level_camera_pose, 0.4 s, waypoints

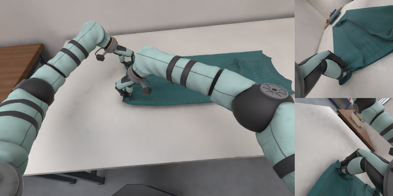R -111 450 330, 0 100 0, -99 0 12, 0, tips 12 36 105, 19 45 106, 3 41 105. L -118 451 507, 0 100 0, -97 1 -23, 0, tips 14 -36 103, 17 -48 105, 3 -44 103. Base. Head 18 42. Camera 1267, -6 81 58, 100 7 0
R472612332500600500401500512000t500500500i500500500m500500500 L470613377500600500403501477000t500500500i500500500m500500500 B500500500 E500500

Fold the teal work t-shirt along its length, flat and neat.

R474608333500600500401500512000t505531483i497476488m502490494 L472608377t503476487i499520491m500504498
